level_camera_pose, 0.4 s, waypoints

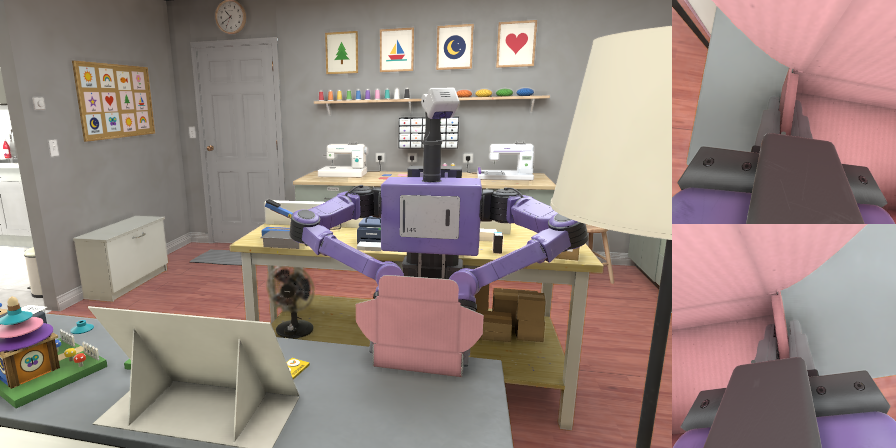R 95 654 1192, -22 76 -61, -96 -7 26, 16. L 306 658 1130, -17 77 -62, -96 0 27, 13. Base. Camera 1465, -1 25 97, 100 2 0
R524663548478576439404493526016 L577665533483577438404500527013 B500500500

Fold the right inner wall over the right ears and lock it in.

R523669548472575440405486527030 L576665532482576437404500528000
